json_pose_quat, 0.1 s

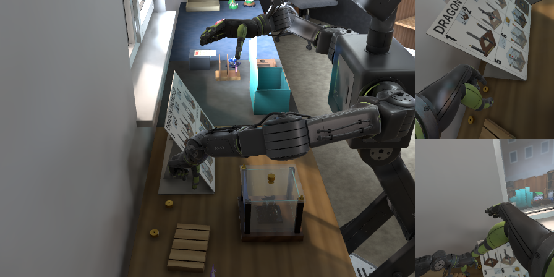R 455 -92 1277, 50 72 -48, 86 -36 35, 96, tips 15 -12 123, 21 106 124, 4 106 125, -13 107 122, -28 104 102. L 560 85 913, -2 -1 -100, -62 78 1, 23, tips 15 -19 125, 16 -72 125, 6 -44 74, -10 -40 65, -22 -39 59. Camera 480 1144 1754, 1 -84 -54, -100 0 -2
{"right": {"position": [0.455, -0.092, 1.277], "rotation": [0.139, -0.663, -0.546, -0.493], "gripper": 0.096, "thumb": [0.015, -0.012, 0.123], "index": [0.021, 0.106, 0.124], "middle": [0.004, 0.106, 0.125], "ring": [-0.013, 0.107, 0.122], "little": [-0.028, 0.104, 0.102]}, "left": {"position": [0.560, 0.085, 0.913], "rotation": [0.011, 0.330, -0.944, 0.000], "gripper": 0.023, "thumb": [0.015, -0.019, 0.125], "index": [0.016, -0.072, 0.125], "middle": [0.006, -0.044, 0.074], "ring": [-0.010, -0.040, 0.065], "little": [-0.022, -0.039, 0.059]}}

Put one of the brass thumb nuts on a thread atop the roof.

{"right": {"position": [0.455, -0.093, 1.277], "rotation": [0.139, -0.662, -0.546, -0.493]}, "left": {"position": [0.603, 0.074, 0.878], "rotation": [0.003, 0.403, -0.915, -0.004], "gripper": 0.026, "thumb": [0.015, -0.018, 0.125], "index": [0.015, -0.076, 0.125], "middle": [0.006, -0.044, 0.075], "ring": [-0.010, -0.040, 0.067], "little": [-0.021, -0.039, 0.060]}}
